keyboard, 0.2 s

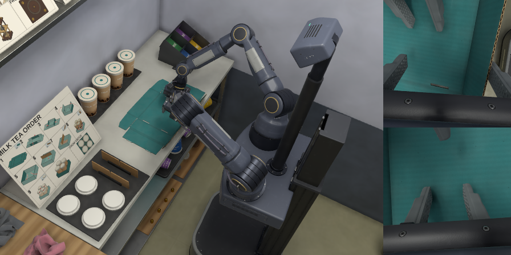R 32 1546 1368, -23 88 -41, -88 -1 47, 43. L 53 1501 1286, -8 94 34, 87 23 -43, 110. Base. Camera 1564, 7 77 63, 100 -9 0

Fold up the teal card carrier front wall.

L> a15 f3 w9
